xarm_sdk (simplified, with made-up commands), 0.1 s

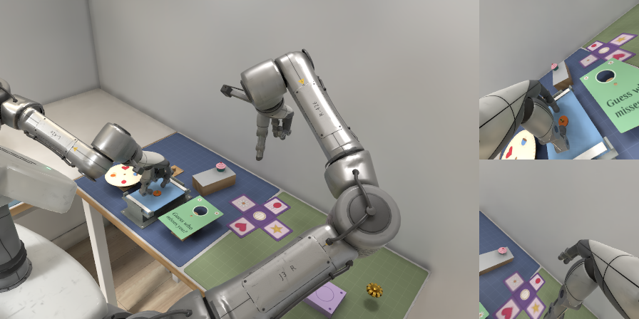R 664 -117 1091, 0 0 -100, 100 0 0, 104, tips 9 -10 133, 26 112 135, 7 113 135, -11 44 71. L 546 161 882, 0 0 -100, -99 15 0, 17, tips 16 -27 123, 17 -74 124, 7 -47 79, -11 -44 70. Base. Camera -104 -460 1614, 72 40 -57, 52 -85 7
right.set_servo_cartesian([664.2, -117.0, 1090.7, -179.9, 0.1, 90.0])
right.set_gripper_position(850)
right.move_thumb(8.7, -10.1, 133.0)
right.move_index(25.8, 112.2, 134.9)
right.move_middle(6.5, 112.7, 135.3)
right.move_ring(-10.5, 43.5, 71.4)
left.set_servo_cartesian([546.0, 161.3, 881.9, -180.0, 0.0, -98.6])
left.set_gripper_position(137)
left.move_thumb(15.9, -27.5, 122.5)
left.move_index(17.3, -73.9, 124.1)
left.move_middle(6.6, -46.8, 78.7)
left.move_ring(-10.7, -43.5, 70.4)
base.move(0.0, 0.0, 0.0)

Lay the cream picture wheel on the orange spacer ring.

right.set_servo_cartesian([664.1, -117.2, 1090.7, -179.8, 0.1, 90.0])
right.move_thumb(8.8, -9.9, 133.1)
right.move_index(25.9, 112.2, 134.9)
right.move_ring(-10.3, 43.5, 71.6)
left.set_servo_cartesian([546.3, 161.2, 899.9, -180.0, 0.0, -98.6])
left.set_gripper_position(138)
left.move_thumb(15.9, -27.1, 122.5)
left.move_index(17.1, -73.5, 124.0)
left.move_middle(6.6, -47.0, 79.4)
left.move_ring(-10.7, -43.7, 71.1)
base.move(-0.1, 0.0, 0.0)
